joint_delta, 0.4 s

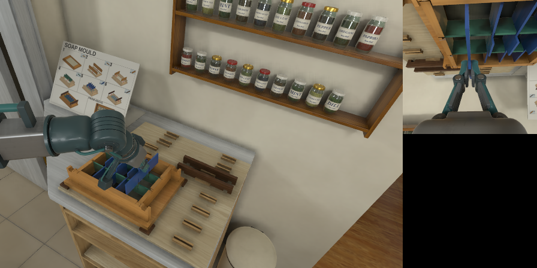R joints 50 93 65 64 23 -74 -53, 537 -452 134, 49 0 -87, 1 100 1, 3. Torso joints 615. Camera 142 -755 639, 76 26 -60, 42 -90 13

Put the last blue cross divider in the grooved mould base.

R500462500500505535485497
